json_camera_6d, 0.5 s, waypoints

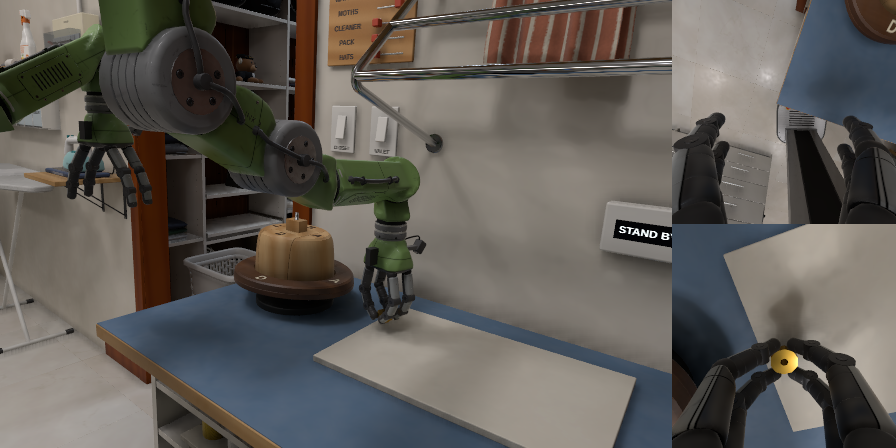R 95 170 919, -4 98 21, 60 19 -78, 6, tips 19 -11 147, 18 11 147, -18 12 147, -18 -11 146. L -423 -54 890, -4 98 21, 92 12 -37, 126, tips 18 74 147, 18 -74 147, -18 -74 147, -18 74 147. Base. Camera 403, 4 -98 -21
{"right": {"position": [0.095, 0.170, 0.919], "rotation": [0.800, -0.096, 0.592, 0.598, 0.193, -0.778], "gripper": 0.006, "thumb": [0.019, -0.011, 0.147], "index": [0.018, 0.011, 0.147], "middle": [-0.018, 0.012, 0.147], "ring": [-0.018, -0.011, 0.146]}, "left": {"position": [-0.423, -0.054, 0.890], "rotation": [0.385, -0.182, 0.905, 0.922, 0.118, -0.369], "gripper": 0.126, "thumb": [0.018, 0.074, 0.147], "index": [0.018, -0.074, 0.147], "middle": [-0.018, -0.074, 0.147], "ring": [-0.018, 0.074, 0.147]}, "base": [0.000, 0.000, 0.000]}

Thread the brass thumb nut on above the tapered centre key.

{"right": {"position": [0.020, 0.098, 0.916], "rotation": [0.554, -0.154, 0.818, 0.831, 0.153, -0.534], "gripper": 0.000, "thumb": [0.019, -0.005, 0.145], "index": [0.018, 0.004, 0.143], "middle": [-0.018, 0.004, 0.144], "ring": [-0.018, -0.003, 0.143]}, "left": {"position": [-0.424, -0.054, 0.889], "rotation": [0.386, -0.184, 0.904, 0.922, 0.117, -0.369], "gripper": 0.126, "thumb": [0.018, 0.074, 0.147], "index": [0.018, -0.074, 0.147], "middle": [-0.018, -0.074, 0.147], "ring": [-0.018, 0.074, 0.147]}, "base": [0.000, 0.000, 0.000]}
